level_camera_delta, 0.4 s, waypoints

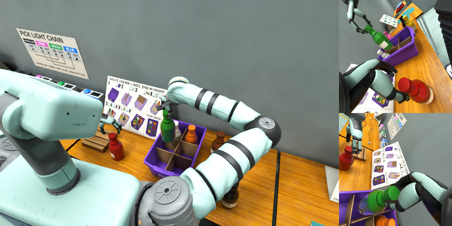R -27 543 637, 1 100 1, -38 -1 93, 29, tips 12 18 104, 17 60 105, 4 58 105. L -302 663 649, 1 100 0, -100 1 -8, 57, tips 12 -4 105, 17 -75 106, 3 -74 105. Base. Camera 854, -2 65 76, 100 3 0

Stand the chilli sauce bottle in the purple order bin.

R501550501500500500485t502529490i500480493m500490496 L500525500500499501489t500495500i500507500m501510501 B500500500
